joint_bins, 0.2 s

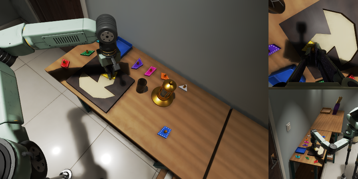R joints -45 96 80 112 80 97 70, 666 -89 43, 0 0 -100, -67 75 0, 10. Torso joints 558. Base. Camera 304 -237 603, 48 2 -88, 23 -97 10

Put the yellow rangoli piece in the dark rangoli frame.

128 127 129 128 129 127 128 13 128 128 128 128
